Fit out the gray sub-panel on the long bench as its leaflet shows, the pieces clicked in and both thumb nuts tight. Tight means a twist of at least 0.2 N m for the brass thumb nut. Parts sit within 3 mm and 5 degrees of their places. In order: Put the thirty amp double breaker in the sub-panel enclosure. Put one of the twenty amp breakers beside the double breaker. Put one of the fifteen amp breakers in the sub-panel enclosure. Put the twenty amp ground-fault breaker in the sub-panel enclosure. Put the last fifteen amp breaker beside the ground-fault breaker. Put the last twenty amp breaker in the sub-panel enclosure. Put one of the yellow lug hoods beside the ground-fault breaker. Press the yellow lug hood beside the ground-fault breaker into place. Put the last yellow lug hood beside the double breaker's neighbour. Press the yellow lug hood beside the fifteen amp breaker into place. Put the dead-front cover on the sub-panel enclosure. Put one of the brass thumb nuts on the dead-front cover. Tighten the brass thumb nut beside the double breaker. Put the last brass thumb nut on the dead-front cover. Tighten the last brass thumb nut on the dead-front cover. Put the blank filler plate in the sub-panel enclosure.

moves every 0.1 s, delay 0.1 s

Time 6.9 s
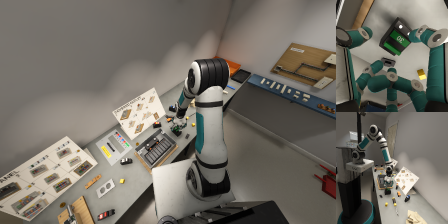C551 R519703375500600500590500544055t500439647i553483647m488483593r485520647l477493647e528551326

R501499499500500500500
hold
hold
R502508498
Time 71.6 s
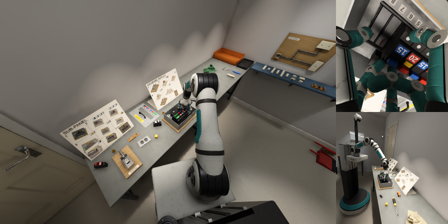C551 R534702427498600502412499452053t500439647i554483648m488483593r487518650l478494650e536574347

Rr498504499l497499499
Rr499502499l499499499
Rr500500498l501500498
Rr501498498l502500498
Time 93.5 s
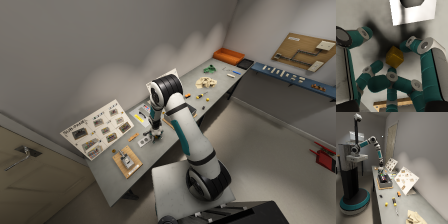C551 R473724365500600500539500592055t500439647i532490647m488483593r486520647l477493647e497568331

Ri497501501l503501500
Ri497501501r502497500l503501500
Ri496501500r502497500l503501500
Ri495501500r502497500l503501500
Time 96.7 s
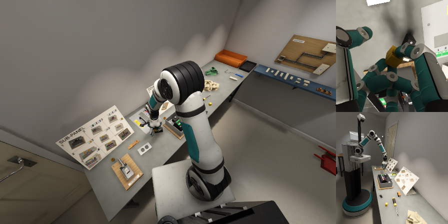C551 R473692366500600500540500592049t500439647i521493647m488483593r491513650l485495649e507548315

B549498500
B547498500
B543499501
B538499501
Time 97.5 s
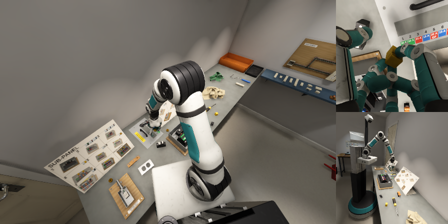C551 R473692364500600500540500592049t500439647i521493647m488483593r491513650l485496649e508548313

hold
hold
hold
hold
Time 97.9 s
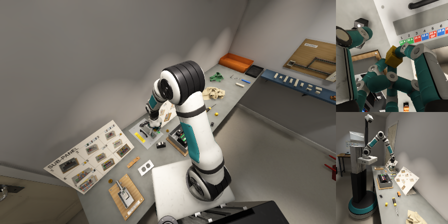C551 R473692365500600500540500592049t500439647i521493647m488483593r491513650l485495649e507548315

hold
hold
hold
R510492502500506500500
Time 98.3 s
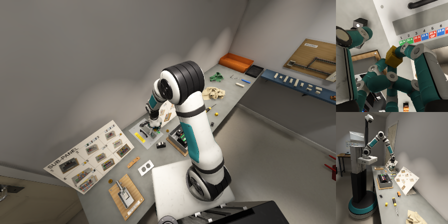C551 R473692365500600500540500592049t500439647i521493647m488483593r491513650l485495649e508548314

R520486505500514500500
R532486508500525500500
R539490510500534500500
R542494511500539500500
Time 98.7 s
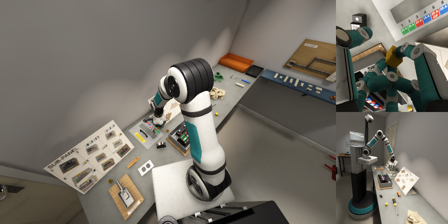C551 R485687369500600500568500573049t500439647i521493648m488483593r491513650l485495649e514545313

R541496511500541500500
R539498510500542500500
R537498510500542499500
R537499510500542499500
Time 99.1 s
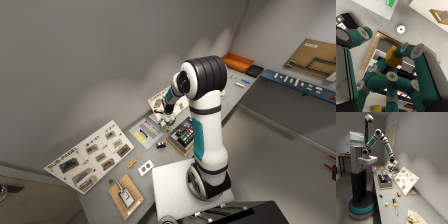C551 R501686374500600500598500520049t500439647i521493648m488483593r491513650l485495649e522544315

R537499510500543499500
R537500510500543500500
R538500510501542500500
R540501510501542499500
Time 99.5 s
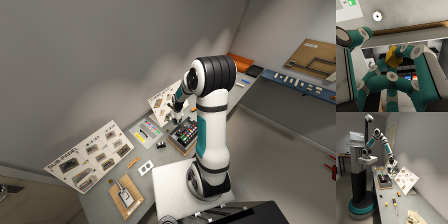C551 R517687379499600500591501458049t500439647i521493648m488483593r491513650l485495649e528544317

R541503511500541499500
R538508510500537499500
R532513508500530500500
R518519504500520500500
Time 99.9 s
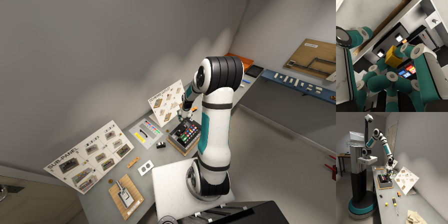C551 R532690384500600500556500417049t500439647i521493648m488483593r491513650l485495649e535547322

R507522500500510499500
R500514499
R499504499501501500500
hold
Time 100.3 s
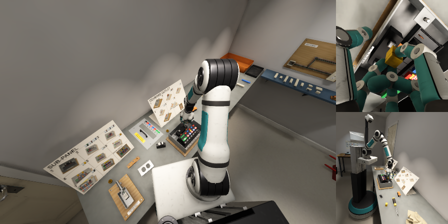C551 R534697384500600500547500412049t500439647i521493648m488483593r491513650l485496649e535550326

R501499499
R501500499
R500505500498500502500
R499511500495501504500
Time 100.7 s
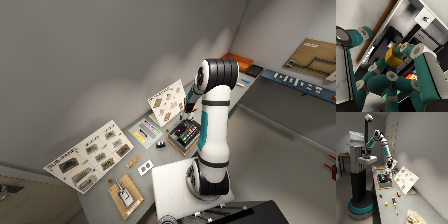C551 R533697384499600499547500412049t500439647i521493647m488483593r491513650l485496649e535551327

R500513501495501505500
R500512500496501504500
R500510499498501503500
R500509499
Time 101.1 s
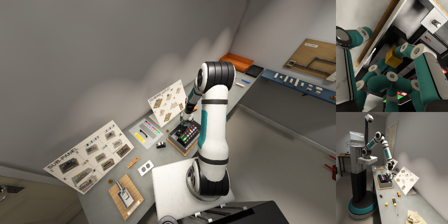C551 R533703384493599493546497411049t500439647i521493648m488483593r491513650l485496649e537555332

R501509499500500500500
R501510499
R500510499
R500509499
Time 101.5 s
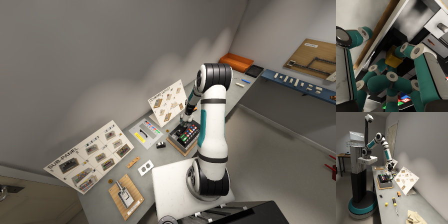C551 R533707384493599492546496411049t500439647i521493648m488483593r491513650l485496649e537558335

R500506499
hold
hold
Rt500502500i503499500r498503500l497499500
hold
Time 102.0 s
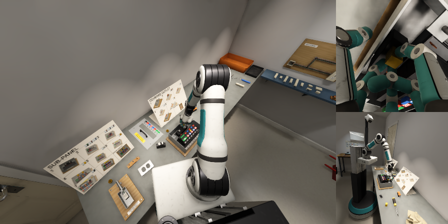C551 R533709384493600493546497411049t500439647i522493647m488483593r491513650l485496649e537559336

R501500499i503499500l497499500
Ri503499500r498503501l496499501
Ri503499500r498503500l497499500
Ri503499500r498503500l497498500
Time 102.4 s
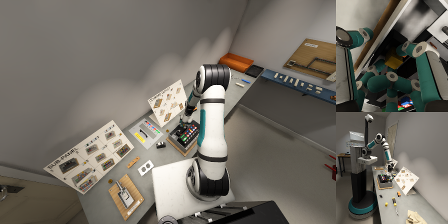C551 R533709384493599493546496411050t500441647i525492647m488483593r488516650l481494650e537559336

Ri503499500r498503500l497498500
Ri503499500r498503500l497498500
Ri503499500r498503500l497499500
Ri503499500r498503500l497499500
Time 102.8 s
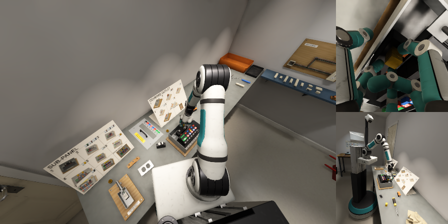C551 R533709384493600493546497411053t500441647i529491647m488483593r486519650l477492649e537559336

Ri503499499r498503500l497499500
Ri503499500r498503500
R500498499i503499500
R500493499r499501499l500500499
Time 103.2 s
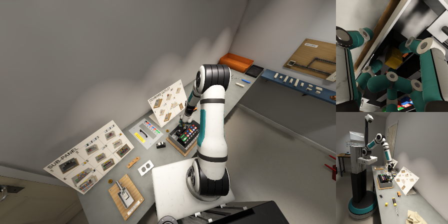C551 R533709384493600493546497411056t500441647i532489647m488483593r484523650l475492649e537559336

R500488499r500500499
R500485498r500499499
R498486496501500499500r501498499l501500499
R493491491503499497500r501498499l501501499
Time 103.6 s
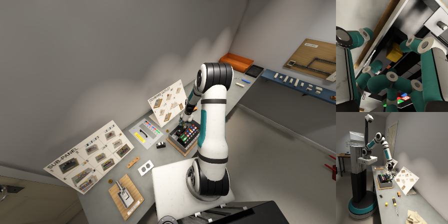C551 R532703383494600494546497411055t500441647i533489647m488483593r484522649l476492648e536555332

R488498487505498496500r501498499l501501499
R489502487505499496500r501499499
R492505490503499497500r501499499
R496509495502499498500r501499499
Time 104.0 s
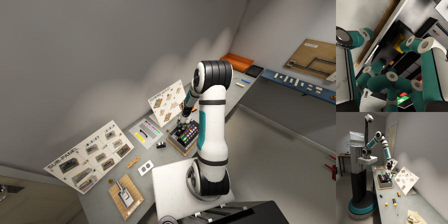C551 R528705379500600500548500412054t500441647i533489647m488483593r485520647l477493647e532553329

R500513498
R501517498
R501522496i501499502
R500521495
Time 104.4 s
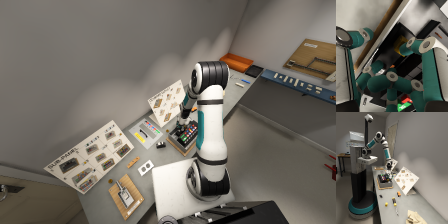C551 R528708381502600504548503412053t500441647i529492640m488483593r486520647l477493647e531555332

hold
hold
hold
R498504492i502498505
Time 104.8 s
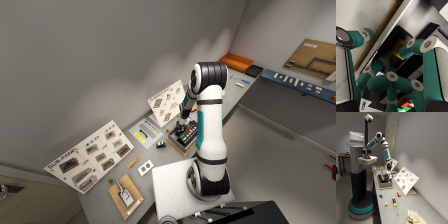C551 R528708382502600505548503412053t500441647i528493639m488483593r486520647l477493647e531555332

R498492492
R498479494
R500469498
R501476499
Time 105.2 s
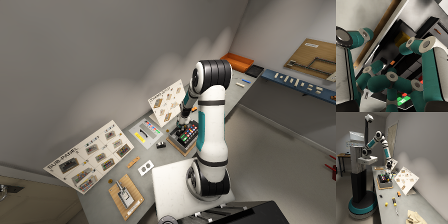C551 R528700379501600501548501412053t500441647i530491643m488483593r486520647l477493647e532550325

hold
hold
hold
Ri500499502
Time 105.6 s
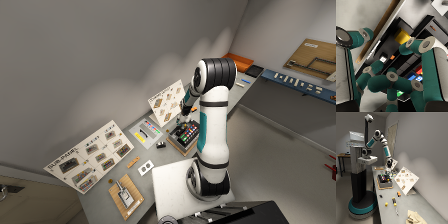C551 R528698379500600500548500412053t500441647i530491643m488483593r486520647l477493647e532549324

R501499498
Ri501499502
Ri502499502
hold
hold
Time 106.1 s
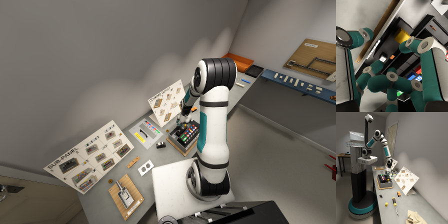C551 R528698379500600500548500412053t500441647i533489647m488483593r486520647l477493647e532549324

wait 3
R505489501500499500500
R511480505500497500500
R524482512500494500500
R537490518500492500500
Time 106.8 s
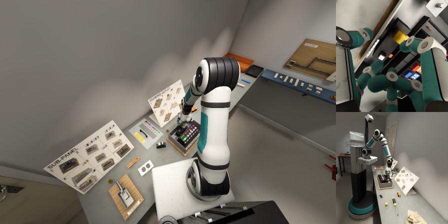C551 R533692382500600500552500414053t500441647i533489647m488483593r486520647l477493647e535547322

R549496524500489500500
R555498527500486500500
R558498528500483500500
R559498528500482500500
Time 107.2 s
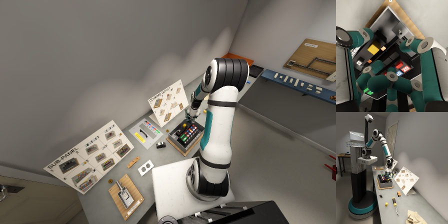C551 R551691391500600500565500424053t500441647i533489647m488483593r486520647l477493647e545551327

R559499528500481499500
R558500529500480499500
R558500529500480499500
R558499529501480500500
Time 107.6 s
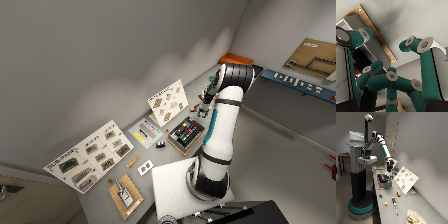C551 R576691405500600499584500446053t500441647i533489647m488483593r486520647l477493647e556561334

R558500529501480500500
R558501528501481499500
R557504528500482499500
R554508527500483499500
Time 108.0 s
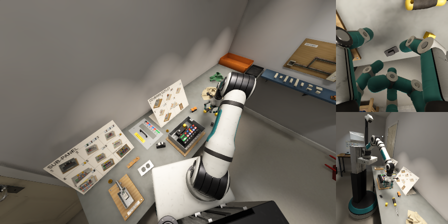C551 R601691418500600500596500472053t500441647i533489647m488483593r486520647l477493647e568576340

R547516524501485500500
R538523519501487500500
R523531511501490499500
R508535504501492499500
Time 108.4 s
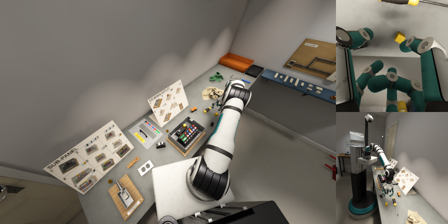C551 R620700427499600499600501493053t500441647i533489647m488483593r486520647l477493647e576598346

R500533500501495499500
R499527499501497499500
R499515499
R499504499
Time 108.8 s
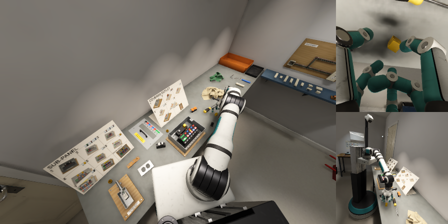C551 R621714428500600499600500500053t500441647i533489647m488483593r486520647l477493647e577606347

hold
hold
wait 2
R498498498
R497498498
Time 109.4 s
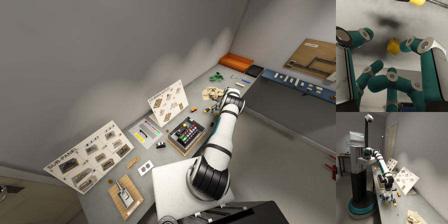C551 R621714428500600500600500500053t500441647i533489647m488483593r486520647l477493647e577605347

hold
hold
hold
R500507500
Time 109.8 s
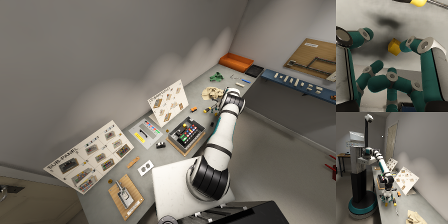C551 R620714428500600500600500500053t500441647i533489647m488483593r486520647l477493647e577605347

R501514500
R501518500
R500515500
R499513499
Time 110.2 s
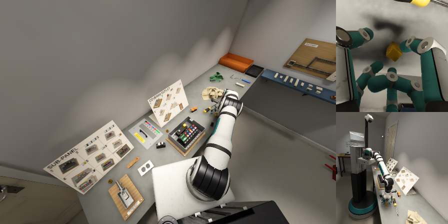C551 R621721428500600500600500500053t500441647i533489647m488483593r486520647l477493647e577612348

R499510499
hold
hold
hold
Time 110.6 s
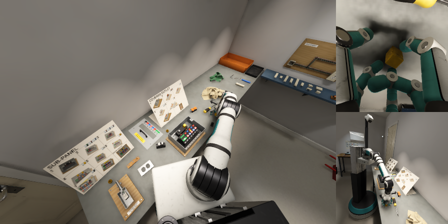C551 R621724428500600500600500500053t500441647i533489647m488483593r486520647l477493647e578615348

R499499498
hold
Ri497501501r502497500l503501500
hold
Ri497501501r502497500l503501500
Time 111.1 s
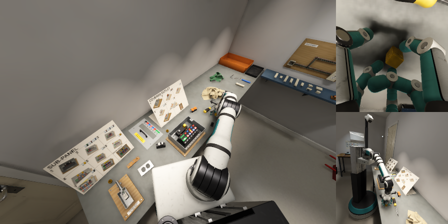C551 R620724428500600500600500500052t500441647i531490648m488483593r487518647l478493647e578614348

Ri497501501r502497500l503501500
Ri497501501r502497500l503501500
Ri496502500r502497500l503501500
Ri495502499r502497500l503501500
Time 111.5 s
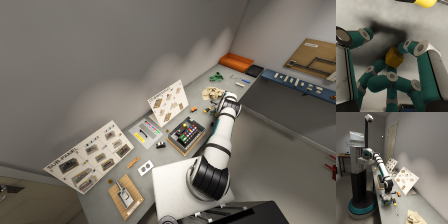C551 R621724428500600500600500500049t500441647i528491649m488483593r489515647l482494647e578614348

Ri494502499r502497500l503501500
Ri494502499r502497500l503501500
Ri495502499r502497500l503501500
Ri495502498r502497500l503501500
